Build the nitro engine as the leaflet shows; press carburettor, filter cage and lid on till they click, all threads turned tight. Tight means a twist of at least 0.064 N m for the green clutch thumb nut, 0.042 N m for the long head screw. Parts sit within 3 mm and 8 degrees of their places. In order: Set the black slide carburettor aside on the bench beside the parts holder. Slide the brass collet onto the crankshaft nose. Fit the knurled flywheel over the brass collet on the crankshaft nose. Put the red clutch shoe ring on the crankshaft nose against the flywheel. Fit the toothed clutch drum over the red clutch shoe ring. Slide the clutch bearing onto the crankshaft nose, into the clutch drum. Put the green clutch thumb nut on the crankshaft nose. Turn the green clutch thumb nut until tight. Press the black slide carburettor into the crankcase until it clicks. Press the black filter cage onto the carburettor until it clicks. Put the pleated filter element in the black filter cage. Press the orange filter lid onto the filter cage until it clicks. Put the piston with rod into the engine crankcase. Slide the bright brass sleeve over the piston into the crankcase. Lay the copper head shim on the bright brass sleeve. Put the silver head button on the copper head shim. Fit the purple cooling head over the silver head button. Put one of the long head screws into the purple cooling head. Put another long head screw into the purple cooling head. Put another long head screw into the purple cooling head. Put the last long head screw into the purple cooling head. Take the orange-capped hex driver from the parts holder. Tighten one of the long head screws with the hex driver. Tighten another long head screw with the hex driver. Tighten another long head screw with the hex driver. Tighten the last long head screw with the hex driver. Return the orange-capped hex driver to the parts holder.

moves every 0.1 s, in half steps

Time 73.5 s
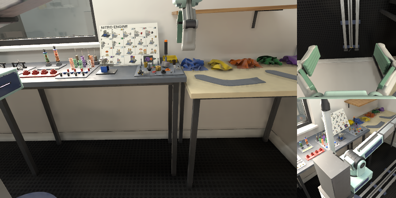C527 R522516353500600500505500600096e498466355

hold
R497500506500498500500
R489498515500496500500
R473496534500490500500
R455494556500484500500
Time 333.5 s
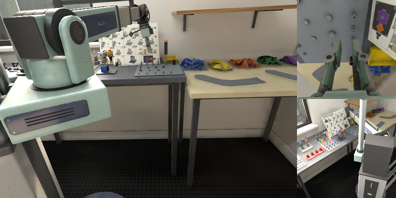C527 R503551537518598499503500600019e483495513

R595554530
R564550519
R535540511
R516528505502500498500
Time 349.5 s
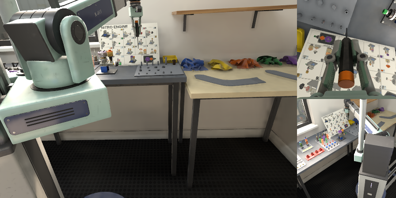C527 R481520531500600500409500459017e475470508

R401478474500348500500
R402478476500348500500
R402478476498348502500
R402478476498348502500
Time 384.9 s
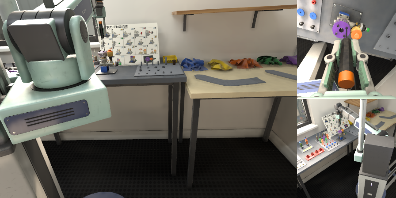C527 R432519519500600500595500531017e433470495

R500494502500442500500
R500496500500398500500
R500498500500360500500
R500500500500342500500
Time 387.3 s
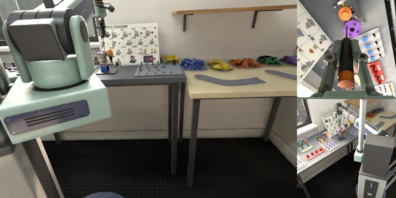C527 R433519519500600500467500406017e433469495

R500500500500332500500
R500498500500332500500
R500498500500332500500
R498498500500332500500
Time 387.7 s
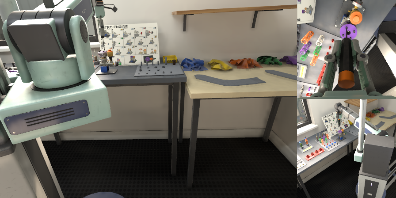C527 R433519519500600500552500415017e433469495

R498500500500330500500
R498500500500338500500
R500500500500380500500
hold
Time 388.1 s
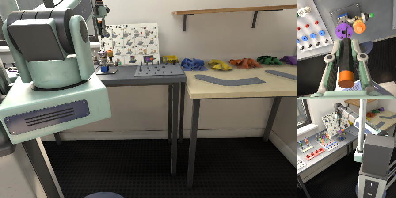C527 R432519519500600500597500476017e433469495

R500500500500470500500
hold
R500500500500496500500
hold
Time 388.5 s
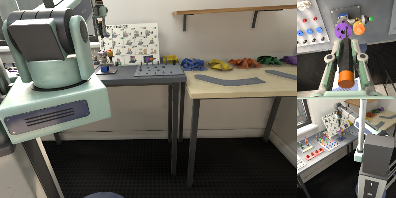C527 R432519519500600500599500484017e433469495

hold
R500506500500506500500
R500512500500518500500
R500512500500560500500
R500508500500606500500
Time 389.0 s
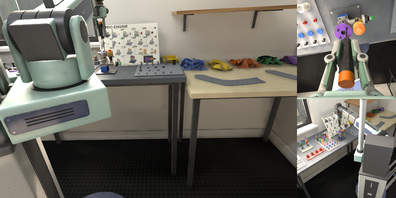C527 R432520519500600500597500476017e433470495

R500504500500642500500
R500504500500660500500
R500504500500668500500
R500504500500670500500
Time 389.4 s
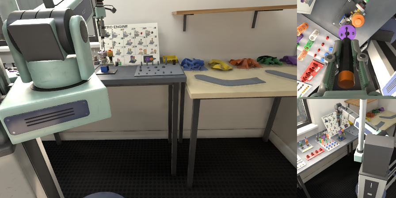C527 R433520519500600500553500415017e433470495

R500504500500670500500
R500504500500670500500
R500504500500672500500
R500504500500672500500
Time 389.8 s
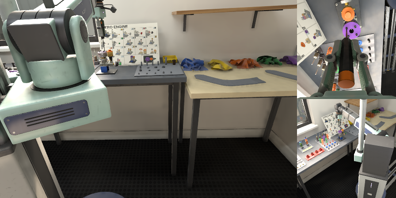C527 R433520519500600500467500406017e433470495

R498504500500672500500
R498504500500668500500
R498504500500648500500
R500504502500626500500
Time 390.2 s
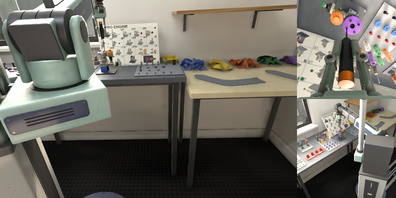C527 R432520519500600500406500465017e433470495

R500504502500608500500
R500504502500600500500
R500504500500596500500
R500504500502594500500
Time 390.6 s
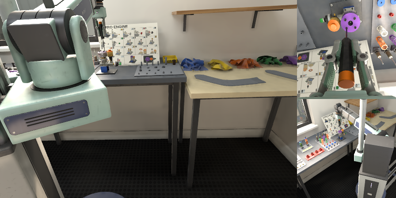C527 R432520519500600500402501520017e433470495

R500504500502594500500
R500504500500594500500
R500502500500592500500
R500502500500592500500
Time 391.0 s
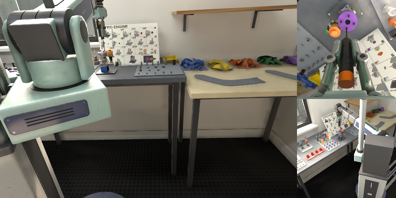C527 R432520519500600500423501564017e433471495

R500500500500592500500
R500500500500592500500
R500500500500592500500
R500500500500592500500
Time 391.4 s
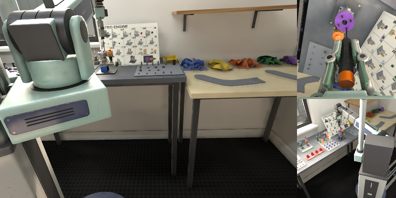C527 R432520519500600500462500593017e433471495

R500500500500592500500
R500500500500592500500
R500500500500592500500
R500500500500592500500
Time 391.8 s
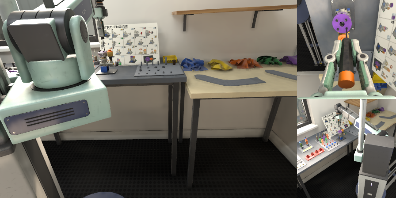C527 R432520519500600500510500600017e433471495

R500500500500592500500
R500500500500592500500
R500500500500592500500
R500500500500476500500
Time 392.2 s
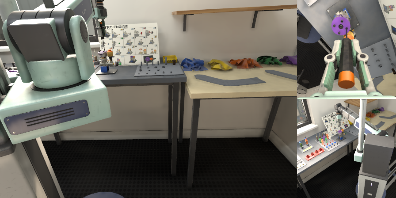C527 R432520519500600500555501584017e433470495

hold
hold
hold
hold
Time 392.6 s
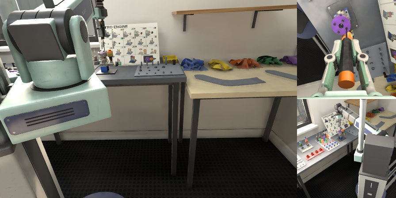C527 R432520519500600500536500593017e433471495

hold
hold
R500500500500518500500
R500500500500538500500
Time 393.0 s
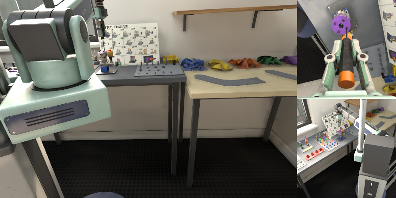C527 R432520519500600500535500594017e433471495

R500500500502556500500
R500500500502560500500
R500500500500546500500
hold
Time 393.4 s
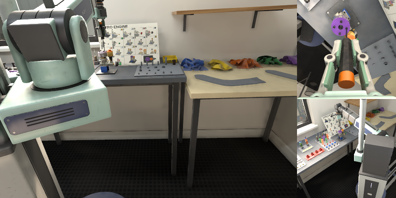C527 R432520519500600500560500580017e433471495

hold
hold
R500500500500504500500
hold
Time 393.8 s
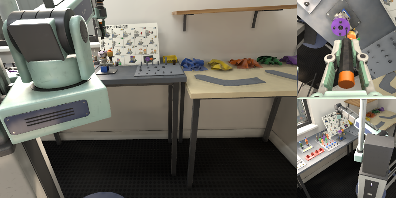C527 R432520519500600500564500577017e433471495

hold
R500500500500484500500
R500498500500466500500
R500490500500466500500
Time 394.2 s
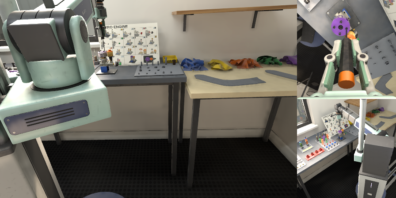C527 R432520519500600500557500582017e433471495

R500482500500468500500
R498480498500442500500
R498486498500402500500
R496492496500368500500
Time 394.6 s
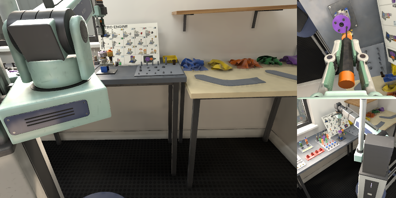C527 R432518519500600500526500597017e433468495

R496496496500350500500
R495498494500344500500
R493498493500342500500
R493498493500340500500
